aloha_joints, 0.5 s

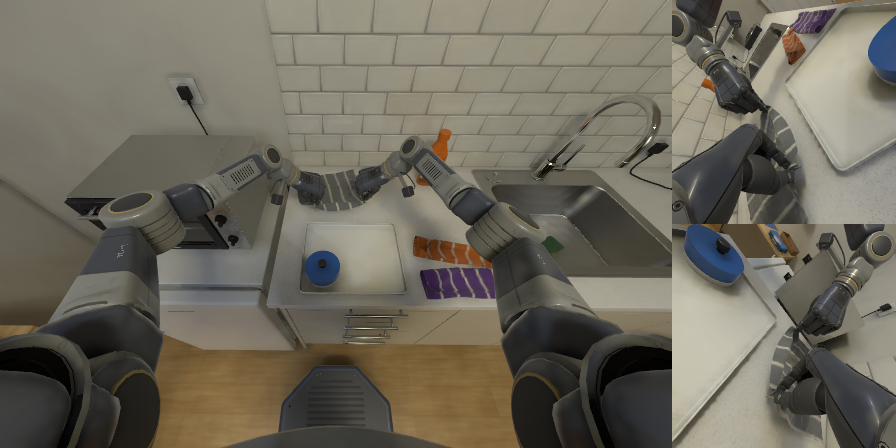R joints 16 72 -70 32 100 -68 -93, 669 -102 982, 25 1 -97, -5 100 0, 0, tips 15 41 125, 16 56 127, 7 45 63, -10 43 56, -22 42 51. L joints 20 77 -92 43 116 -53 -82, 654 74 976, 25 1 -97, -5 100 0, 0, tips 14 -39 125, 16 -53 126, 6 -45 62, -10 -43 56, -22 -42 51. Torso joints 685. Base. Head 0 52. Camera 111 0 1540, 62 0 -79, 0 -100 0
[0.344, 1.339, -1.612, 0.757, 2.028, -0.932, -1.429, 0.00, 0.014, -0.039, 0.125, 0.016, -0.053, 0.126, 0.006, -0.045, 0.062, -0.010, -0.043, 0.056, -0.022, -0.042, 0.051, 0.282, 1.255, -1.219, 0.562, 1.749, -1.179, -1.616, 0.00, 0.015, 0.041, 0.125, 0.016, 0.056, 0.127, 0.007, 0.045, 0.063, -0.010, 0.043, 0.056, -0.022, 0.042, 0.051, 0.685, 0.000, 0.000, 0.000, -0.001, 0.900]

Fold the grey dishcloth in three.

[0.338, 1.384, -1.599, 0.751, 2.031, -0.970, -1.418, 0.00, 0.016, -0.052, 0.121, 0.018, -0.040, 0.121, 0.006, -0.045, 0.062, -0.010, -0.043, 0.056, -0.021, -0.041, 0.051, 0.306, 1.297, -1.253, 0.614, 1.776, -1.184, -1.560, 0.00, 0.015, 0.055, 0.122, 0.019, 0.040, 0.121, 0.007, 0.045, 0.063, -0.010, 0.044, 0.055, -0.021, 0.041, 0.051, 0.685, 0.000, 0.000, 0.000, -0.001, 0.900]
